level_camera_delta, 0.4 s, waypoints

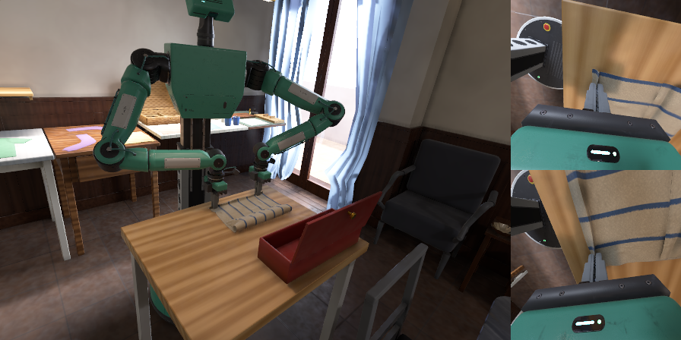R -118 592 1015, 0 100 0, 63 0 -78, 2. L 67 592 1167, 0 100 -1, 63 -1 -77, 2. Base. Camera 605, 4 38 93, 100 -9 0

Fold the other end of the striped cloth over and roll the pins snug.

R504465494500500500498 L506466495501500499499 B500500500
